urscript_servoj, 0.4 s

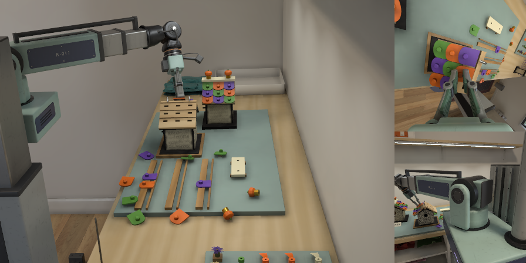R joints 54 90 66 66 -28 -98 15, 288 -516 191, -47 -15 -87, -82 -28 49, 11. Torso joints 700. Base. Camera -1458 -717 730, 93 8 -36, 6 -100 -5
servoj([0.9482, 1.5694, 0.066, 0.066, -0.4967, -1.7183, 0.2580])
rq_move(226)
set_torso([0.700])
set_base([0.000, 0.000, 0.0000])

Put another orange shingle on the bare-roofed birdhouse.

servoj([0.9552, 1.5551, 0.065, 0.065, -0.4975, -1.7031, 0.2585])
rq_move(255)
